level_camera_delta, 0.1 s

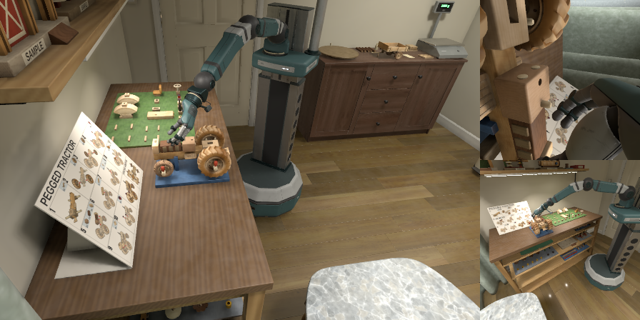R -221 567 895, -71 67 -20, 26 -1 -97, 51, tips 15 14 124, 24 79 125, 6 80 125. Base. Camera 1560, 3 59 80, 100 -4 0

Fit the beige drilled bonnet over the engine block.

R492481523498508493500t500499500i500500500m500500500 B500500500
